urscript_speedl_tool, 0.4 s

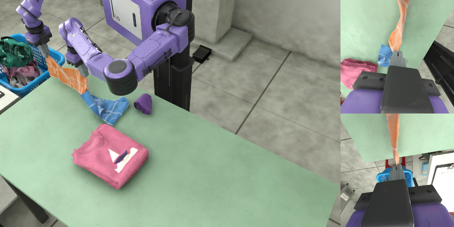R -556 886 1105, 0 100 0, -54 0 -84, 2. L -362 886 978, 0 100 0, 54 0 84, 2. Base. Camera 1835, 0 76 65, 100 0 0

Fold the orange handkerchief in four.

speedl(in_tool([-0.001, -0.026, 0.004, 0.00, 0.00, 0.00]), a=5) # right
rq_move(255) # right
speedl(in_tool([-0.001, 0.024, 0.003, -0.01, 0.01, 0.00]), a=5) # left
rq_move(255) # left
set_base([0.000, 0.000, 0.000])
